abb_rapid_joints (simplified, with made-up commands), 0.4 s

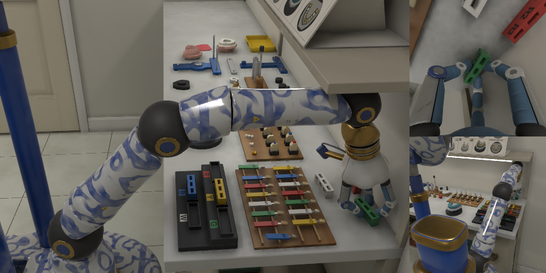R joints 17 32 22 60 -8 73 -9, 657 -31 23, 29 6 -95, 94 18 30, 23, tips 0 -21 147, 15 10 147, -17 10 147. Torso joints 197. Base. Camera 285 -687 596, 5 85 -52, 100 -6 0
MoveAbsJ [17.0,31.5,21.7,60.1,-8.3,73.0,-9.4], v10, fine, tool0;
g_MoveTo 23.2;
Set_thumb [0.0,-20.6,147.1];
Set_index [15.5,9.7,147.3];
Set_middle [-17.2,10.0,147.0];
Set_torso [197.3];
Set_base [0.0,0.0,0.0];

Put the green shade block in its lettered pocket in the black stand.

g_MoveTo 16.2;
Set_thumb [0.0,-20.0,146.2];
Set_index [13.5,8.1,147.1];
Set_middle [-9.7,5.3,146.7];
Set_base [0.1,0.0,0.0];
